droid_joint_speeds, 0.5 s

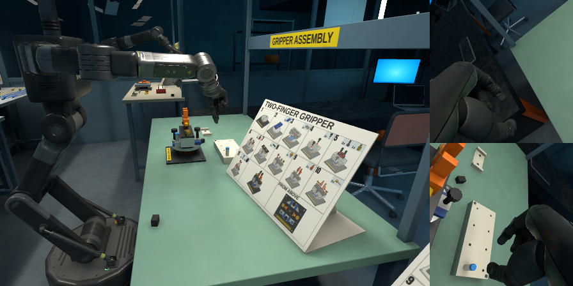R joints 89 47 -93 59 122 -60 -74, 610 -316 184, 22 -6 -97, 31 95 1, 17, tips 15 25 125, 15 69 126, 6 43 74, -10 40 66, -21 39 60. L joints 114 72 -99 93 84 -69 23, 510 425 326, 0 1 -100, -100 0 0, 17, tips 15 -24 124, 16 -69 126, 7 -43 74, -10 -40 66, -21 -39 60. Torso joints 369. Base. Camera 422 -1213 429, 19 92 -35, 98 -20 0

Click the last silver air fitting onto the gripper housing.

[-0.31, -0.33, 0.10, -0.61, 0.00, 0.16, -0.03, 0.83, 0.000, 0.000, 0.000, 0.000, 0.000, 0.000, 0.000, 0.000, 0.000, 0.000, 0.000, 0.000, 0.000, 0.000, 0.000, 0.00, 0.00, 0.00, 0.01, 0.00, 0.00, 0.00, 0.83, 0.000, 0.000, 0.000, 0.000, 0.000, 0.000, 0.000, 0.000, 0.000, 0.000, 0.000, 0.000, 0.000, 0.000, 0.000, 0.000, 0.000, 0.000, 0.000]
